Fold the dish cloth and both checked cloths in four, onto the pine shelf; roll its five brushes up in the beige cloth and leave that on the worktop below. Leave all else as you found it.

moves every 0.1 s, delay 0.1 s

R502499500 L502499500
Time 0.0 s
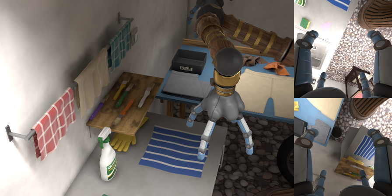C536 R576703677500600500439500421195t500390679i609500679m500609679r391500679e669648724 L558706476500600500561500579196t500610679i610500679m500390679r390500679e562647578

B500500505
B500500518
B500500535
B500500550
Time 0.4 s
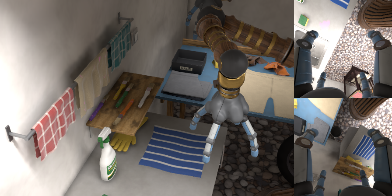C536 R573703672500600500442500419195t500390679i609500679m500609679r391500679e666648722 L563705470500600500558500581196t500610679i610500679m500390679r390500679e562647574

B500500559
B500500562
B500500561
B500500554
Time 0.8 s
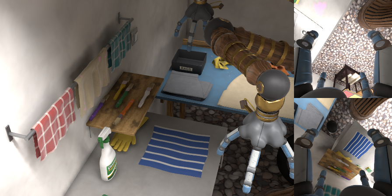C536 R560703647500600500455500410195t500390679i609500679m500609679r391500679e642648711 L582706446500600500544500590196t500610679i610500679m500390679r390500679e566647548

B500500542
B500500526
B500501510
B502505502
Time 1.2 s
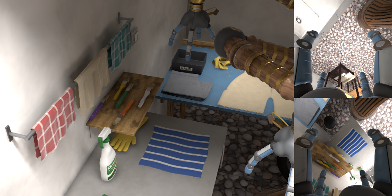C536 R553703626500600501468501405195t500390679i609500679m500609679r391500679e626648701 L601706430500600500532500595196t500610679i610500679m500390679r390500679e572647529

B504512500
B507520500
B510528500
B512534500
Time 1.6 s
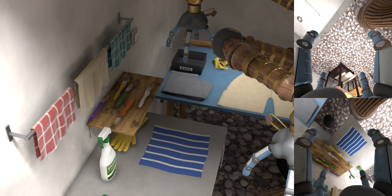C536 R549703622500600500468500405195t500390679i609500679m500609679r391500679e622648696 L598705426500600500532500595196t500610679i610500679m500390679r390500679e569647524

B514540500
B516544500
B517548500
B518551500
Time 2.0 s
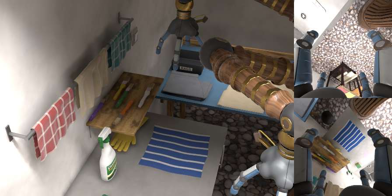C536 R536703605500600500468500405195t500390679i609500679m500609679r391500679e611648681 L585706409500600500532500595196t500610679i610500679m500390679r390500679e557647509

B518552500
B518553500
B518553501
B518551501
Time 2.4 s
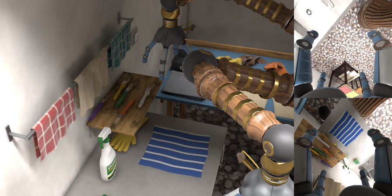C536 R521703586500600500468500405195t500390679i609500679m500609679r391500679e596648662 L570706389500600500532500595196t500610679i610500679m500390679r390500679e543647490

B517547500
B516544500
B514539500
B512533500
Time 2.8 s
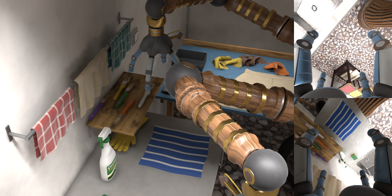C536 R509703570500600500468500405195t500390679i609500679m500609679r391500679e582648645 L558706374500600500532500595196t500610679i610500679m500390679r390500679e529647472

B509527500
B507520501
B504512500
hold
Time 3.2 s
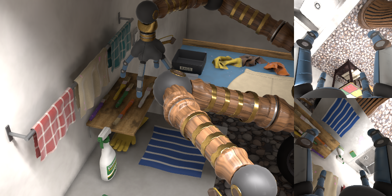C536 R501703560500600500468500405195t500390679i609500679m500609679r391500679e574648634 L550706363500600500532500595196t500610679i610500679m500390679r390500679e521647462

hold
hold
hold
hold
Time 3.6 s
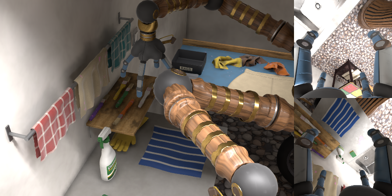C536 R501703560500600500468500405195t500390679i609500679m500609679r391500679e573648634 L550705363500600500532500595196t500610679i610500679m500390679r390500679e520647461

hold
hold
hold
hold
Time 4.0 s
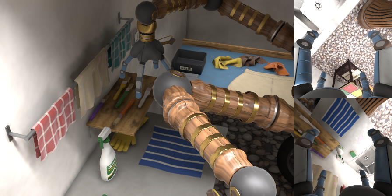C536 R500703558500600500468500405195t500390679i609500679m500609679r391500679e573648633 L549706362500600500532500595196t500610679i610500679m500390679r390500679e520647460

R503499503
hold
Le503492504
Le506482506
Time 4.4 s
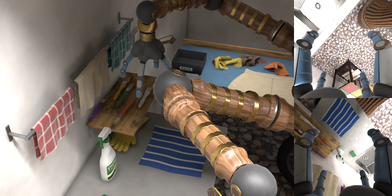C536 R500703559500600500468500405195t500390679i609500679m500609679r391500679e573648633 L549705363500600500532500595196t500610679i610500679m500390679r390500679e520647461

Le508479507
Le509478507
Le509479506
Le510479505
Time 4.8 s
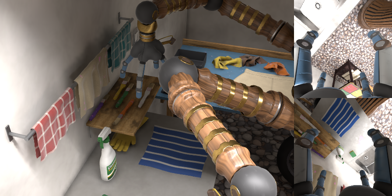C536 R500703559500600500468500405195t500390679i609500679m500609679r391500679e573648633 L549706363500600500532500595196t500610679i610500679m500390679r390500679e524637462

Le510480505
R503500501500501500500t500505500i495500500m500495500r505500500 L501500505500501500500t500494500i494500500m500506500r506500500
R507501504500503500500t500511500i489500500m500489500r511500500 L500500512500503500500t500489500i489500500m500511500r511500500
R510503507500504500500t500511500i489500500m500489500r511500500 L499501519499504500500t500489500i488500500m500512500r512500500
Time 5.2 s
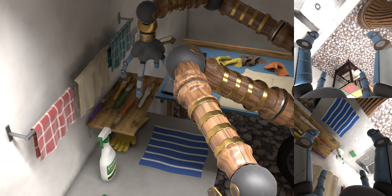C536 R501703559500600500467500405195t500391679i608500679m500609679r392500679e573648633 L549706363500600501532499595196t500609679i609500679m500391679r391500679e528629464

R512503508500504500500t500509500i489500500m500489500r511500500 L499501523499505500500t500491500i489500500m500511500r511500500
R513503509500505500500t500506500i489500500m500489500r511500500 L500502525500505500500t500494500i489500500m500511500r511500500
R513503509500506500500t500505500i489500500m500489500r511500500 L500503525501505500500t500495500i489500500m500511500r511500500
R514504509500506500500t500506500i489500500m500489500r511500500 L499504525501506500500t500494500i489500500m500511500r511500500
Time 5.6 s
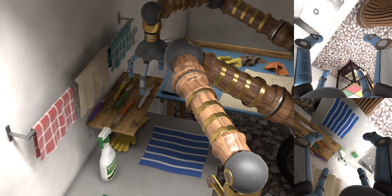C536 R505705562500600500461500408170t500404679i594500679m500594679r406500679e576648638 L548707373500600500539500592170t500595679i594500679m500406679r406500679e528629474

R514505509500506500500t500507500i489500500m500489500r511500500 L498504527500507500500t500493500i489500500m500511500r511500500
R515506509499507500500t500508500i489500500m500489500r511500500e508501511 L498504530500507500500t500492500i489500500m500511500r511500500
R516507511499507500500t500508500i489500500m500489500r511500500e509500512 L499505532500507500500t500492500i489500500m500512500r511500500e507502534
R517507512500507500500t500508500i489500500m500489500r511500500 L499506533500507500500t500491500i488500500m500512500r512500500e508502534
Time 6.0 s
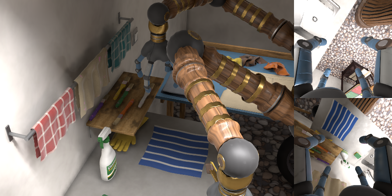C536 R511708566500600500450500413146t500414679i579500679m500579679r421500679e580648643 L547710386500600500550500587145t500586679i579500679m500421679r421500679e530630486

R517508511500508500500t500509500i489500500m500489500r511500500 L499507534501508499500t500491500i488500500m500512500r512500500e509503535
R517509511500508499500t500509500i488500500m500488500r512500500 L499508535501508499500t500491500i488500500m500512500r512500500e511505537
R517510511500508499500t500509500i488500500m500488500r512500500 L498509536500508500500t500491500i488500500m500512500r512500500e513505539
R518510512500509500500t500509500i488500500m500488500r512500500 L498510537500509500500t500491500i488500500m500512500r512500500
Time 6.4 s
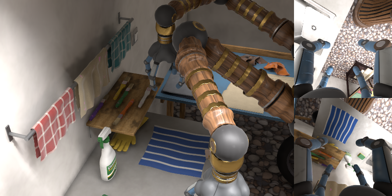C536 R517711570500600500441500419125t500423679i568500679m500568679r432500679e585648649 L546713400500600500558500581123t500576679i567500679m500434679r433500679e535630502

R519511512499509500500t500511500i487500500m500488500r513500500 L499510538501510500500t500489500i488500500m500512500r512500500
R519512512499509500500t500512500i487500500m500487500r513500500 L499511539501510500500t500488500i488500500m500512500r512500500
R519513513500510500500t500512500i487500500m500487500r513500500 L499512539500509500500t500488500i487500500m500513500r513500500e522508540
R519514512500510499500t500513500i487500500m500487500r513500500 L499513539500510500500t500488500i487500500m500513500r513500500e525507539
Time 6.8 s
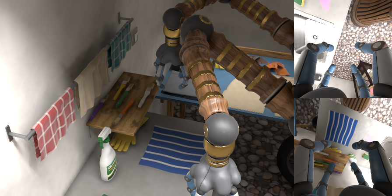C536 R525717576500600500430500428098t500436679i553500679m500554679r447500679e591649656 L545718417500600500570500572097t500564679i553500679m500447679r447500679e542632519

R519514512500510499500t500513500i487500500m500487500r513500500 L500514540501510500500t500487500i487500500m500513500r513500500e525509538
R519515512500510500500t500513499i487500499m500487499r513500499 L500515539501510500500t500487500i487500500m500513500r513500500e526511537
R519516511500510500500t500513499i488500499m500488499r512500499 L500515539501511500500t500487500i488500500m500512500r512500500e529510536
R519517511500511500500t500513500i494500500m500494500r506500500 L501516539501511500500t500487500i494500500m500506500r506500500e530511534
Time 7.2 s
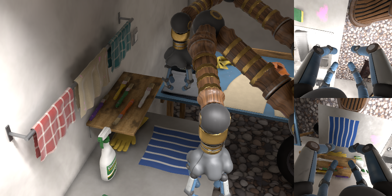C536 R534725582500600500419500442063t500454679i536500679m500536679r464500679e598650663 L544725437500600499581500558062t500546679i536500679m500464679r464500679e554636536

R519517511500511500500t500512500i495500500m500495500r505500500 L501516539500510500500t500487499i495500499m500504499r505500499e533513534
R519517511500510499500i499500500m500499500r501500500 L501517539500510500500t500497499i494500498m500506498r506500498e535513532
R518518511500510499500t500504498i489500496m500489496r511500496e513505511 L502517539501511500500t500492496i484500493m500516493r516500493e535512528
R518518510500511500500t500502500i499500500m500499500r501500500e514505510 L502518537501511500500t500496500i499500500m500501500r501500500e534512526
